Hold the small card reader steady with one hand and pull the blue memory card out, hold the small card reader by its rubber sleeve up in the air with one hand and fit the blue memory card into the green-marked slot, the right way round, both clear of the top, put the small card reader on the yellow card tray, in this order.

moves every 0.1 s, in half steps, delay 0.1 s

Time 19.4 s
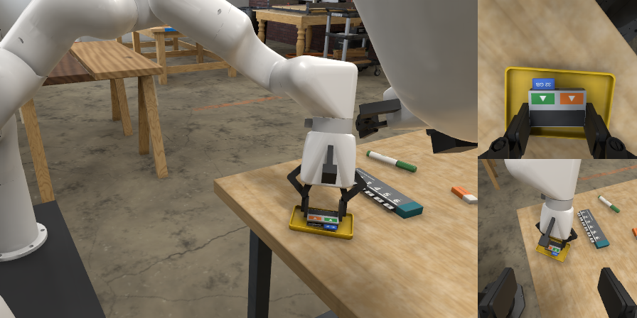C525 R552546373488557581599501514089e474485266 L542606413494595471402500521062e445515421

hold
L500488500
L497470499
L491446500
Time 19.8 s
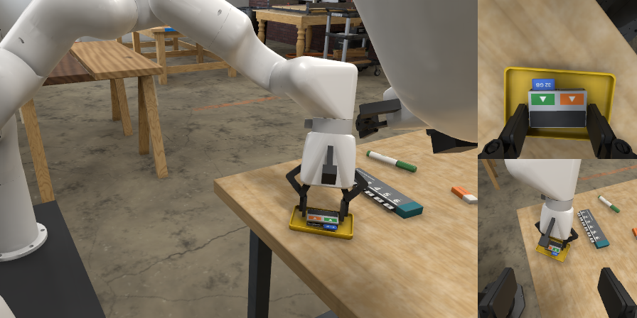C525 R552546373488557581599501514089e474485266 L542606413494595471402500521066e445515421

L482430500
L470420501500500500523
L461416501
L455424499
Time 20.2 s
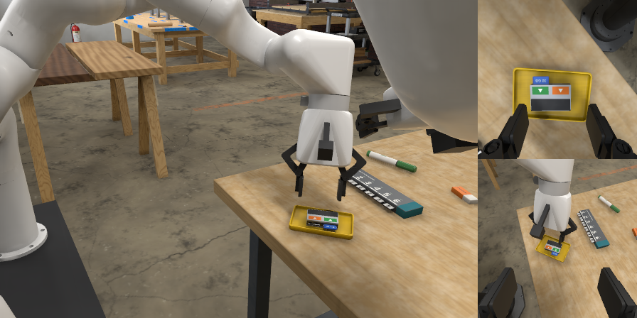C525 R552546373488557581599501514089e474485266 L538591414495595471402501521077e436505421

L455436499
L466458498
L485480501
hold
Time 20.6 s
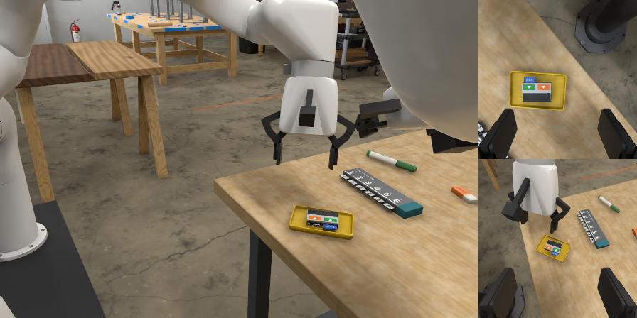C525 R552546372488557581599501514089e474485266 L531579413495596471402502521089e429499420

hold
hold
hold
hold
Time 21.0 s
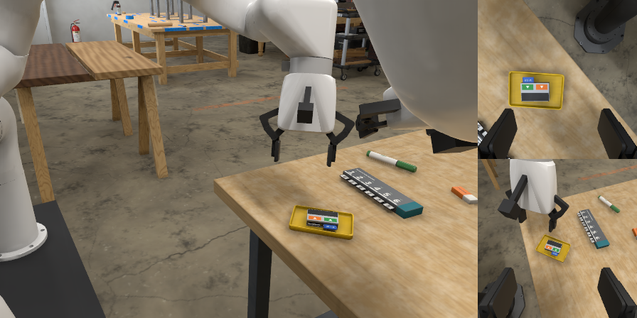C525 R552546373488557581599501514089e474485266 L530579413494595471402501521089e429499420

hold
L500502500
hold
hold
hold
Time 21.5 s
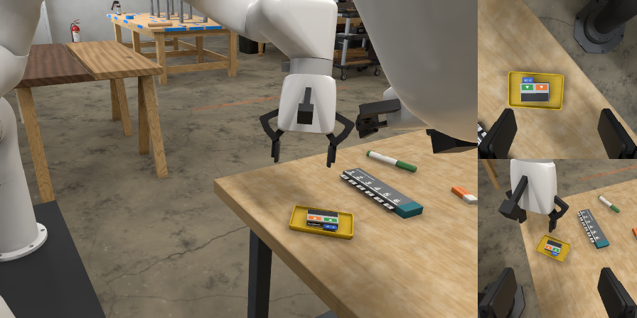C525 R552546373488557581599501514089e474485266 L530579413494595471402501521089e429499420

hold
hold
hold
hold
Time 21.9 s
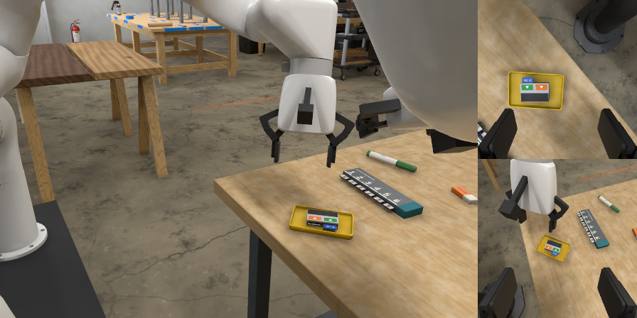C525 R552546373488557581599501514089e474485266 L530579413494595471402501521089e429499420

hold
hold
